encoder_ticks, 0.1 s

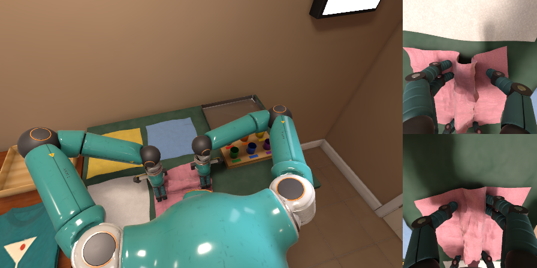R joints 94 48 -78 128 82 -85 -81, 333 -68 871, 1 0 -100, -100 -2 -1, 45, tips 0 -31 145, 12 30 146, -12 30 147. L joints 116 56 -107 131 -92 60 97, 336 113 867, 0 0 -100, 100 1 0, 60, tips 0 38 145, 12 -41 147, -12 -37 146. Torso joints 449. Base. Camera -111 45 1685, 64 -16 -75, -26 -97 -1
3114,2595,1159,3505,2978,1084,1129,45,0,-31,145,12,30,146,-12,30,147,3373,2683,829,3539,1000,2732,3155,60,0,38,145,12,-41,147,-12,-37,146,449,0,0,2048

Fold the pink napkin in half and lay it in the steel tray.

3112,2594,1157,3505,2974,1085,1130,45,0,-31,145,12,30,146,-12,30,146,3372,2683,830,3532,1004,2733,3148,62,0,40,145,12,-39,147,-12,-39,146,449,0,0,2048
